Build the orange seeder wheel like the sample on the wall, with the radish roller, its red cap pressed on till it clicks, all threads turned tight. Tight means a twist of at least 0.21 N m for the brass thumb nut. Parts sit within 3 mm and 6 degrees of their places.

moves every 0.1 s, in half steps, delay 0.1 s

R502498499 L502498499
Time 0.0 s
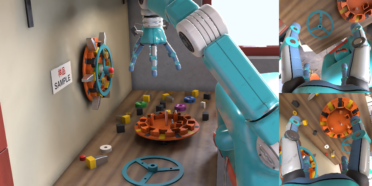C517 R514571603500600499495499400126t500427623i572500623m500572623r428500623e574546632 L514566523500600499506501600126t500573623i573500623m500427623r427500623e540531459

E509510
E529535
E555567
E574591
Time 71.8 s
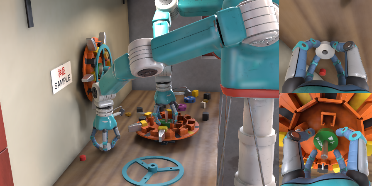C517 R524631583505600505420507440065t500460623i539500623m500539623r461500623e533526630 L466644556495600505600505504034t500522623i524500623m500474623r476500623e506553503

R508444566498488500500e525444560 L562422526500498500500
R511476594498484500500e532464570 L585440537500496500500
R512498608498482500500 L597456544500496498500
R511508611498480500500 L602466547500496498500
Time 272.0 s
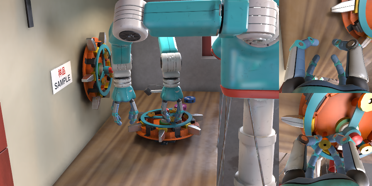C517 R529626569500600500588500548023t500481622i517500623m500517622r481500623e535542634 L486618550500600500562500578045t500529623i529500623m500471623r471500623e498527490

R501496498500618500500i485499492m500487494r515499493e506520507
R500496498500618500500i485499493r515499493
R500496498500618500500i485499493r515499493
R500496498500618500500i485499493r515499493
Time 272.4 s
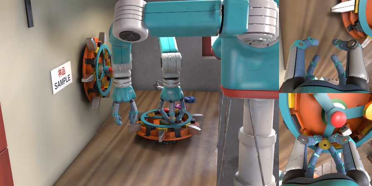C517 R529626569500600500597500474023t500481622i517500623m500517622r481500623e536546636 L486618550500600500562500578045t500529623i529500623m500471623r471500623e498527490

R500496498500618500500i485499493r515499493
R500496498500620498500i485499492r515499492
R500496498500620498500i485499492r515499492
R500496500500618500500i485498492r515498493
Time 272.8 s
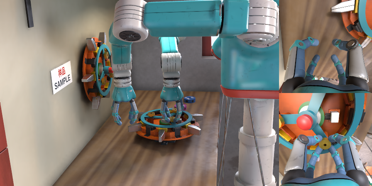C517 R529626569501600500541500409022t500481622i518500623m500517622r482500622e539553638 L486618550500600500562500578045t500529623i529500623m500471623r471500623e498527490

R500496500500618500500i485498492r514498493e513530503
R500496500500618500500i485498492r514498493
R500496500500618500500i485498492r514498493
R500496500500618500500i485498492r514498493
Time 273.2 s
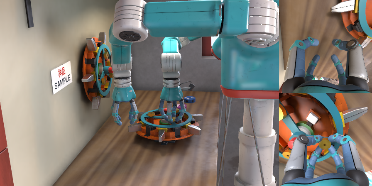C517 R529626569500600500457500410022t500481622i518500623m500517622r482500622e542561639 L486618550500600500562500578045t500529623i529500623m500471623r471500623e498527490

R500496500500618500500i485498492r514498493
R500496500500618498500i485498492r514498493
R501496498500620498500i485498492r514498493e520536497
R501494498500620500500i485498492r514498493
